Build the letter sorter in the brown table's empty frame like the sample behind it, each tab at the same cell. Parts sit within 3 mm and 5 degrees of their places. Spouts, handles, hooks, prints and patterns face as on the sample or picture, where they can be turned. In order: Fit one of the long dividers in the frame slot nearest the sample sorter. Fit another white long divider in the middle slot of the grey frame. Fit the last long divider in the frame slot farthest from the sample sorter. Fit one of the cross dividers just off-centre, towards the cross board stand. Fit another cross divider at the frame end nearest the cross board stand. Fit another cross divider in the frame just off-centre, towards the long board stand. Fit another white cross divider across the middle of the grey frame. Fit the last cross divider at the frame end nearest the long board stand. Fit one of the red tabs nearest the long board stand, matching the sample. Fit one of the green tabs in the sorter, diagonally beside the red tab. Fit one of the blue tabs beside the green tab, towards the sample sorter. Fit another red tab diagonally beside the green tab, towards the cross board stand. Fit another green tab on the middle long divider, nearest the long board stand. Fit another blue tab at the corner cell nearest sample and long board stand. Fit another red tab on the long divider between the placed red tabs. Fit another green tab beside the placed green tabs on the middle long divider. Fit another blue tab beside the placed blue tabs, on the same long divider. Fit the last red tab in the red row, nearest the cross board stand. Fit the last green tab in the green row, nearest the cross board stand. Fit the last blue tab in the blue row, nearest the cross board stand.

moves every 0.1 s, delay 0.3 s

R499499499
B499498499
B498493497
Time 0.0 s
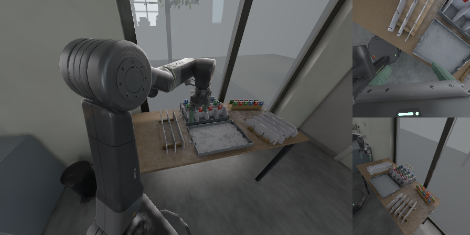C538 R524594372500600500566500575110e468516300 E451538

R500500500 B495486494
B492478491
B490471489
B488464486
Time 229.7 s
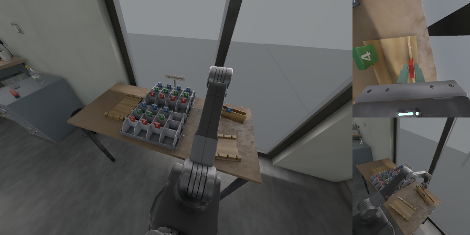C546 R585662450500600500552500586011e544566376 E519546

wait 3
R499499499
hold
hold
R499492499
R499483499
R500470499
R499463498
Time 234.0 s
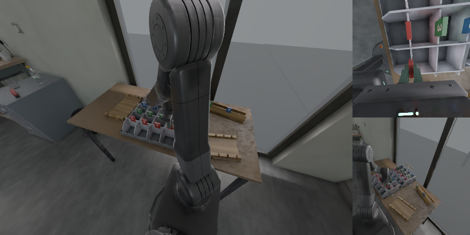C546 R486642369500600499531500595010e499512312 E519546

hold
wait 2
R501503500501500500500
R502507501
R502508501501500499500
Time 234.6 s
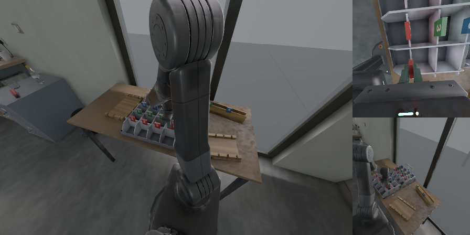C546 R486643369500600500531500595010e499512313 E519546

R501508500
R500508499
R501509499
R501510500
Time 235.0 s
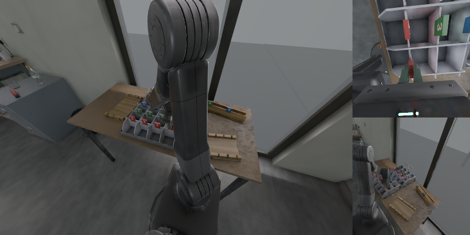C546 R486645370501600501531499595010e498513315 E519546

R501510500
R501507500
hold
hold
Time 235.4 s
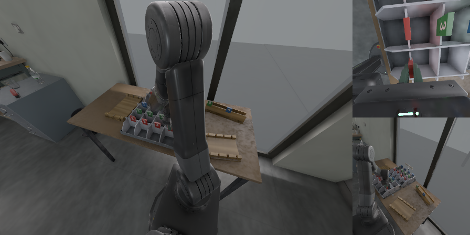C546 R486649370501600501531499595010e496514318 E519546

R501500500
hold
hold
hold
hold
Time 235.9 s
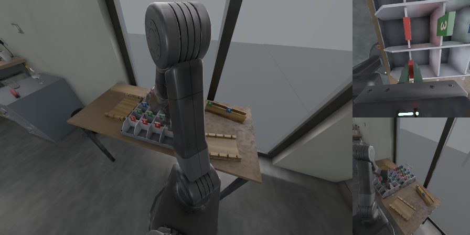C546 R486649370501600501531499595010e496514318 E519546

hold
hold
hold
R501500500500500500521
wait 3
R500498499
R500493499
R501485499
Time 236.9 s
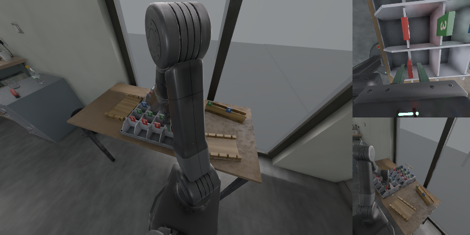C546 R486649370501600501531499595031e496514318 E519546

R502470500
R506460504
R520469516500502500500
R533484528500503500500
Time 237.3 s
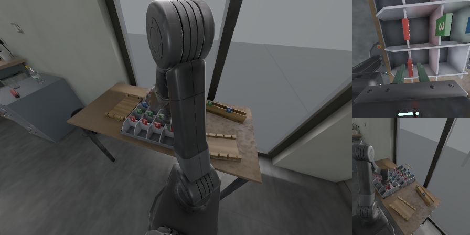C546 R486646370501600501531499595031e497513316 E519546

R539496535500503500500
R541501536500503500500
R541503536500504500500
R541503536500504500500
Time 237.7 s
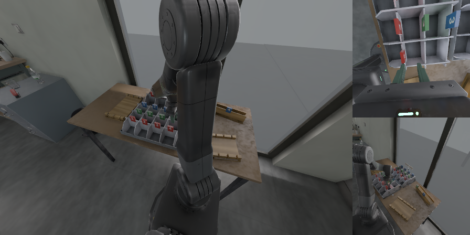C546 R494634377501600501534499594031e504511311 E519546

R541503536500504500500
R541503536500503499500
R541502536501503499500
R541502535501503500500
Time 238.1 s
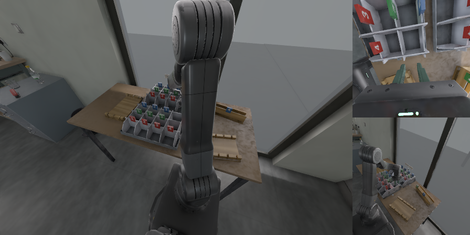C546 R511634392500600500538500592031e507514323 E519546

R541502535501504500500
R540503535500504500500
R540502535500503499500
R540502535501503499500
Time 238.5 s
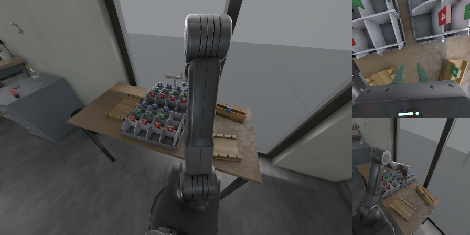C546 R529636408500600500543500590031e514520336 E519546

R540502534501504500500
R539503533501504500500
R535505531
R529507526500502500500
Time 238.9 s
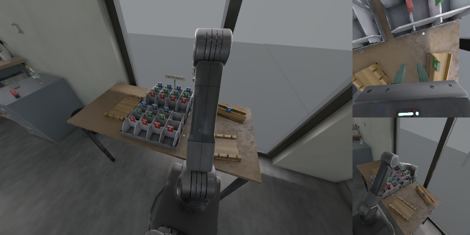C546 R547637424500600500547500588031e522529349 E519546

R518508516500502500500
R508508506
R502505501
hold
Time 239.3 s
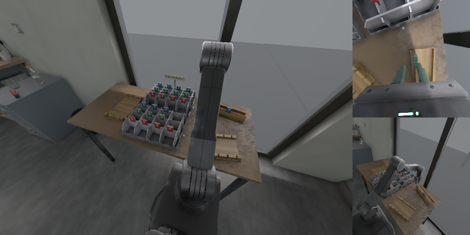C546 R562639437500600500551500586031e530540360 E519546

hold
hold
hold
hold
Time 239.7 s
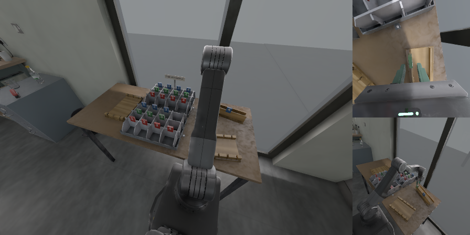C546 R564642439500600500552500585031e531542363 E519546

R499499498
R499498498
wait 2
R499501499
R499507499
R499514498500499500500
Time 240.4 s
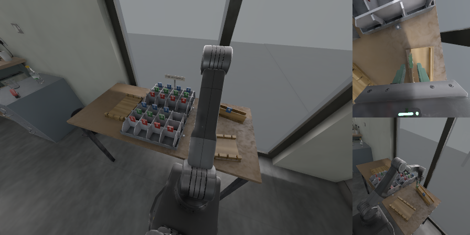C546 R564642439500600500552500585031e531542362 E519546

R499521498
R499525498500499500500
R499523499
R500516499
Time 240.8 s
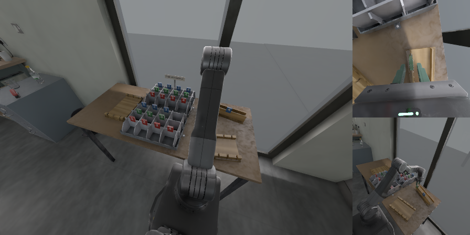C546 R564646439500600500551500586031e531543363 E519546

R500508499
hold
hold
R500499499501500500469
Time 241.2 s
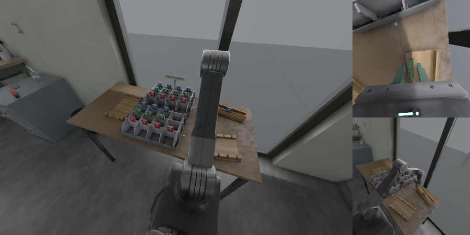C546 R563655439500600500551500586031e531547366 E519546

hold
hold
hold
hold
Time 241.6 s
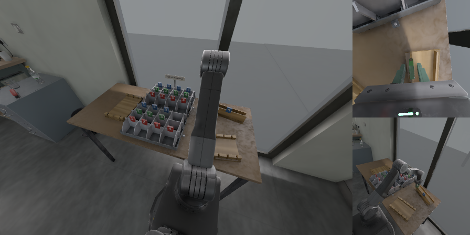C546 R563655439500600501551499586029e531547367 E519546

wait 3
R500493499
R499485499
R497475497
R492470493500499500500
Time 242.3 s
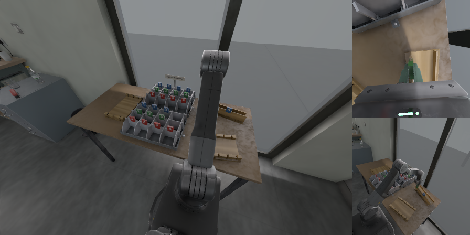C546 R563655439500600501551499586010e532547366 E519546

R478474484500498500500
R465484475500497500500
R459491470500496500500
R458495469499496500500
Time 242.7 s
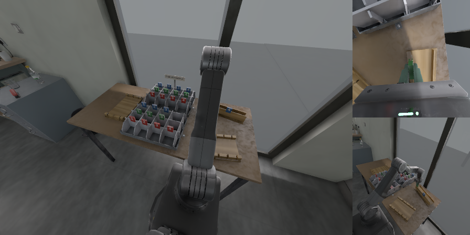C546 R562646438500600501550499586010e530542362 E519546

R458497469499497500500
R458497470500497500500
R458496469500496501500
R458496469500496501500
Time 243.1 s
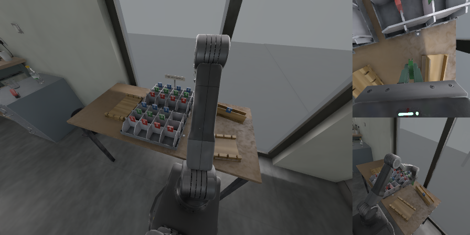C546 R545641426500600501546499589010e521531352 E519546

R458497469500496500500
R458497470500496500500
R459496470500497501500
R459496469500497501500
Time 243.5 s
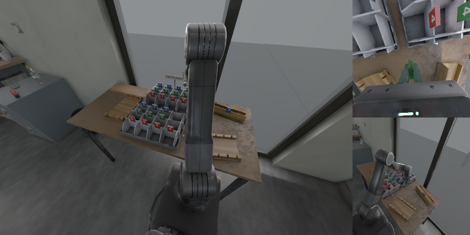C546 R527640413500600501541499591010e513523341 E519546

R458496469500496501500
R459498470499496501500
R465504474499497500500
R473510479500498500500
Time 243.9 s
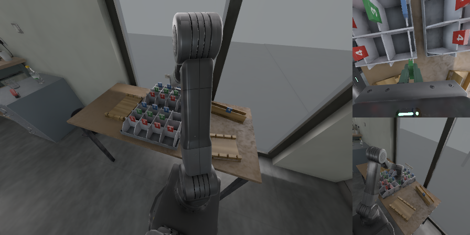C546 R509639400500600501536499593010e505518331 E519546

R485513488
R495511496
R500507500
hold
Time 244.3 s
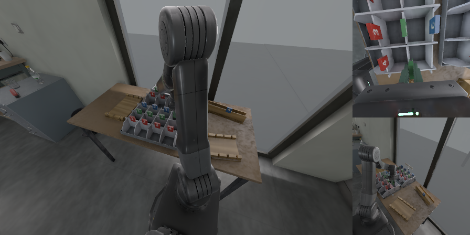C546 R494641389500600501532499595010e500516324 E519546

R501499499
hold
hold
hold
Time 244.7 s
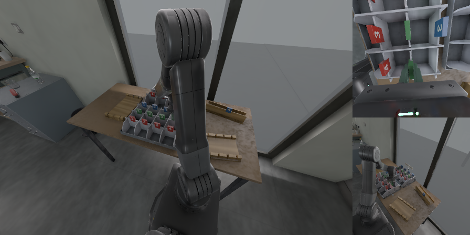C546 R492644388500600501531499595010e499517326 E519546

hold
R502500500
hold
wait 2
R501501499500499501500
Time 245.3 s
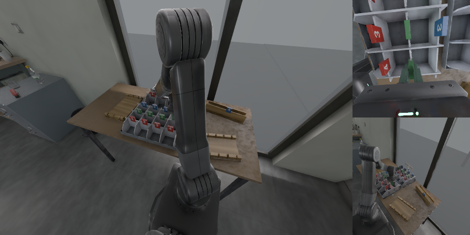C546 R493644388500600501531499595010e499517326 E519546

R501503500499499501500
R501506500
R501507499
R501508499
R500509499
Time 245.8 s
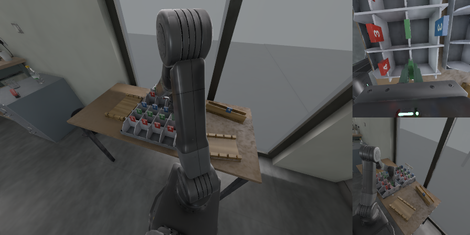C546 R493645389499600500531500595010e499517327 E519546

R500510499
R500510499
hold
R501503499
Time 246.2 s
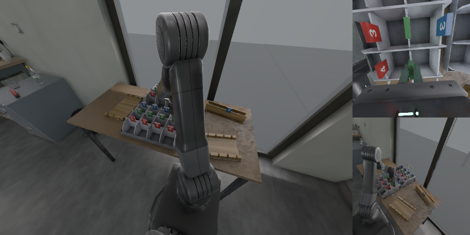C546 R493648389499600500531500595010e498518330 E519546

hold
hold
R501500500
hold
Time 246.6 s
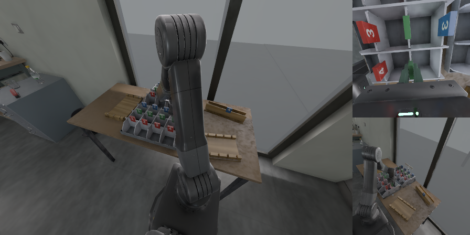C546 R493650389499600500531500595010e497519331 E519546

hold
R500500499
hold
hold
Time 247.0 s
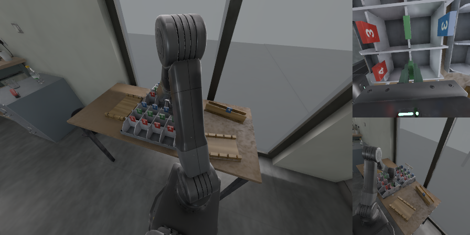C546 R493650389499600500531500595010e497519331 E519546

R501499500
hold
hold
hold
R501500499500500500521
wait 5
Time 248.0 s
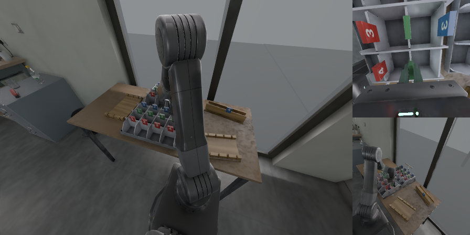C546 R493650389499600500531501595010e497519331 E519546

R500498499
R500493499
R500485498
R501471498
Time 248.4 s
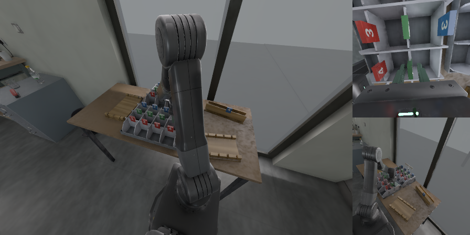C546 R493650389499600500531501595031e497519331 E519546

R506462500
R523468506500502500500
R539480511500503500500
R548492514500503500500
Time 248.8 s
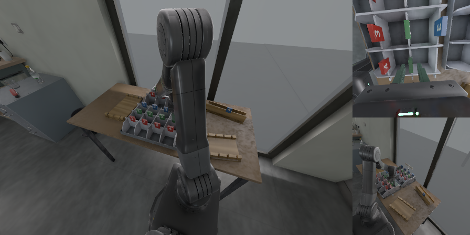C546 R493641389499600500531500595031e499517326 E519546

R550499514500503500500
R550501515500503499500
R550501515500503499500
R550501514500503500500
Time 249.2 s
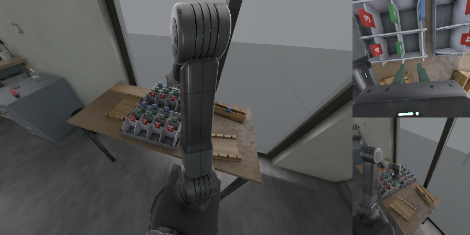C546 R510634394498600500535501594031e506514323 E519546

R550501514500503500500
R550501514501503499500
R550501514501503499500
R550501514500503499500
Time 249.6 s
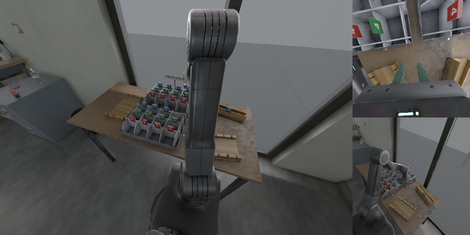C546 R531635400498600500539501592031e514517330 E519546

R550501515500503499500
R549501514500503499500
R549500514500503499500
R549500514500503500500
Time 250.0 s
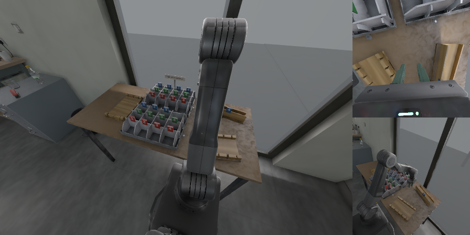C546 R553635407499600500543501590031e523521337 E519546

R550501514501503500500
R550501514501504499500
R547502514500503499500
R540508512500502499500
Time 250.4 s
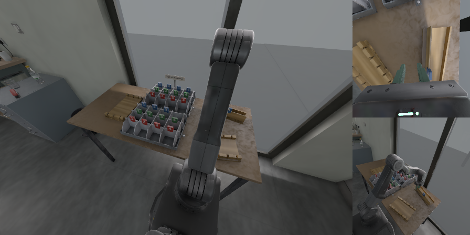C546 R575636414499600500547501588031e533528345 E519546

R531514509500502500500
R517514504
R506511501501501499500
R500505500
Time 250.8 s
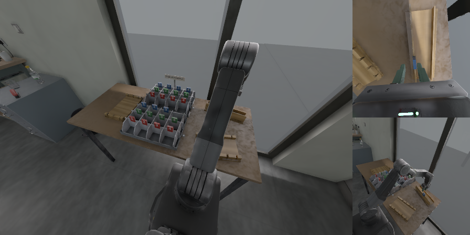C546 R594639419499600500551501586031e544536352 E519546

hold
hold
hold
hold
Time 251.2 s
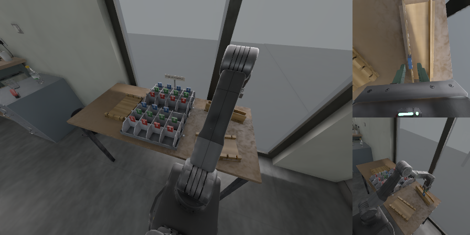C546 R597643420500600500552500586031e548540355 E519546

R499499499
R498499499
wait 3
R499505498500499500500
R499512496500498500500
R499519496500498500500
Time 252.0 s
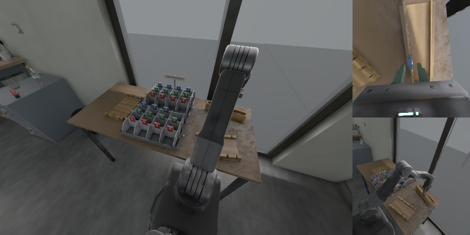C546 R597643420500600500552500586031e547540355 E519546

R499523498
R499521499500499500500
R500515499
R500508499
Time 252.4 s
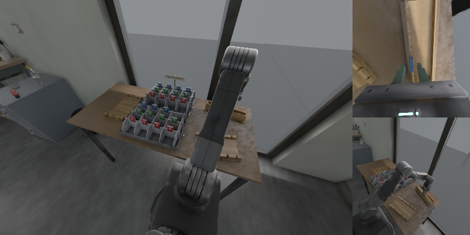C546 R596649419500600500550500587031e548541356 E519546

hold
hold
R499498499500500500469
hold
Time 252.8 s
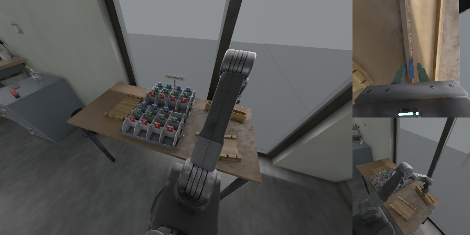C546 R596655419500600500549500587031e549545358 E519546

hold
hold
hold
hold
hold
